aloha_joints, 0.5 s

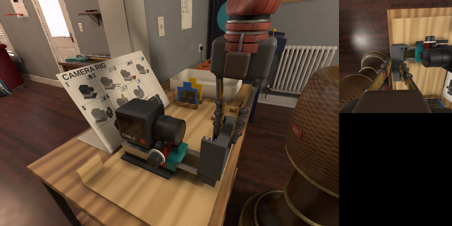R joints -27 9 33 102 -2 35 -41, 478 226 182, 3 -1 -100, 94 -34 3, 22. Torso joints 277. Camera 542 529 394, 17 -85 -50, -98 -17 -6
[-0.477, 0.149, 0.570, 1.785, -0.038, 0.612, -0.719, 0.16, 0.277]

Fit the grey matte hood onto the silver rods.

[-0.453, 0.173, 0.563, 1.755, -0.039, 0.621, -0.749, 0.08, 0.277]
